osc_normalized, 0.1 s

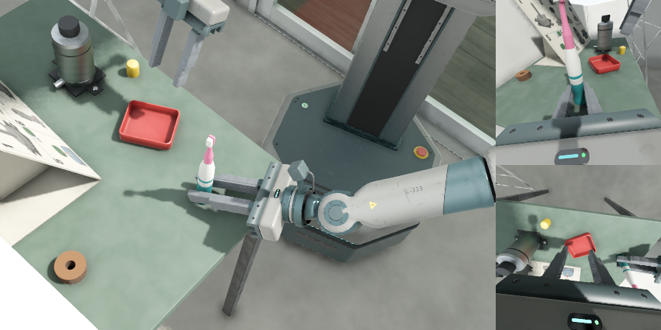R 504 -419 121, 33 -11 -94, 33 94 0, 52. L 653 -281 30, 4 -93 -36, -100 -5 0, 26. Camera 1134 -122 933, -53 -9 -84, -37 92 13

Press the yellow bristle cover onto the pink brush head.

[-0.074, -0.121, -0.058, 0.000, -0.001, -0.057, 0.20, 0.000, 0.000, 0.000, 0.000, 0.000, 0.000, 1.00]
